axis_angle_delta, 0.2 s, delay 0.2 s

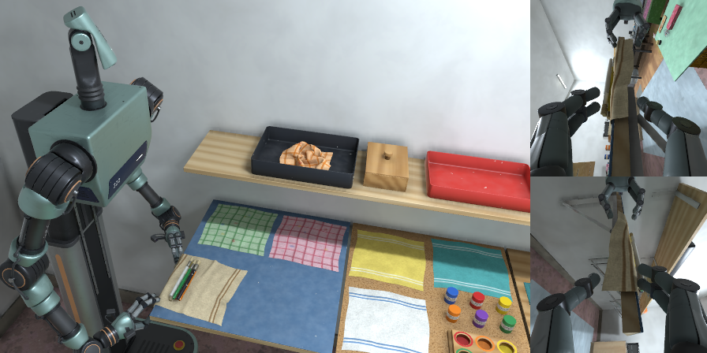R 192 -95 756, 50 87 -2, 3 0 100, 52, tips 0 -35 146, 12 34 147, -12 34 147. L 186 116 773, 50 -86 -2, -4 0 -100, 51, tips 0 35 146, 12 -34 147, -12 -34 147. Base. Camera 759 -1010 1975, -19 80 -56, 97 24 2

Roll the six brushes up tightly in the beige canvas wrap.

right position: 1.3 0.0 1.4; rotation: -0.78 0.63 -0.03 0.1; gripper: 5.2; thumb: 0.0 0.0 0.0; index: 0.0 0.0 0.0; middle: 0.0 -0.1 0.0
left position: 0.7 0.0 1.1; gripper: 5.2; thumb: 0.0 0.0 0.0; index: 0.0 0.0 0.0; middle: 0.0 0.0 0.0
base: 0.0 0.0 0.0
